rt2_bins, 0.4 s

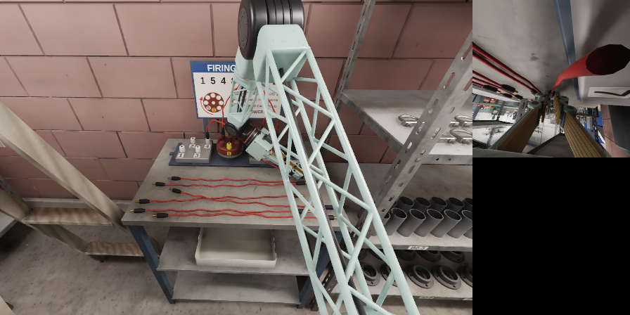R 667 -212 27, -52 -69 -50, 80 -60 0, 15. Base. Head -12 37. Camera 65 192 612, 78 -17 -60, -21 -98 0

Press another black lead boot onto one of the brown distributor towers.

0 130 131 140 130 125 128 255 128 128 128 128 128
